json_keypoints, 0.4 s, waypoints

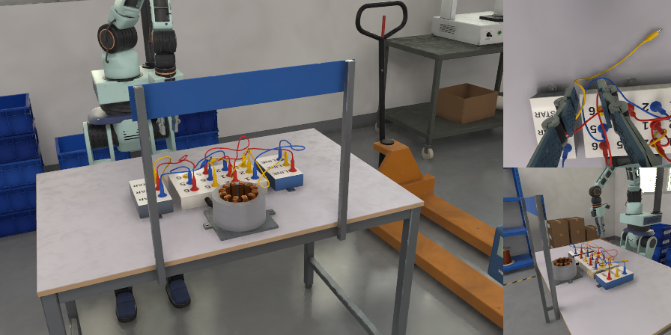R 418 82 994, -14 -2 -99, -19 98 1, 30. Base. Camera 1983 -203 1546, -86 31 -41, 35 94 -3
{"arm": {"points": [434.9, 83.6, 1112.6, 422.5, 57.0, 993.6, 413.2, 106.2, 994.1]}, "base": [0.0, 0.0, 0.000]}

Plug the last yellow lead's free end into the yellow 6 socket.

{"arm": {"points": [446.4, 116.1, 1102.5, 396.2, 102.0, 991.6, 405.5, 151.1, 992.4]}}
